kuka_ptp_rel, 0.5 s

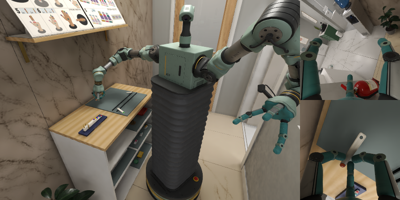R joints 42 81 -66 88 -125 72 50, 388 -598 57, 11 -11 -99, -51 84 -15, 14, tips 0 -20 133, 10 8 131, -10 8 131. L joints 146 36 86 130 35 131 33, 249 522 392, 90 -12 -41, -26 -92 -30, 142, tips 0 82 147, 71 -41 147, -71 -41 147. Torso joints 499. Base. Camera 761 600 732, -53 -68 -51, -78 63 -1

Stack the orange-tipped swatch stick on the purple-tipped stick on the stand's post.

R: PTP_REL {A1 10.24, A2 -4.70, A3 -8.32, A4 10.14, A5 -12.56, A6 1.72, A7 -34.46}
R: GRIP(0.5)
L: PTP_REL {A1 0.05, A2 -0.04, A3 -0.07, A4 0.00, A5 -0.06, A6 0.02, A7 0.02}
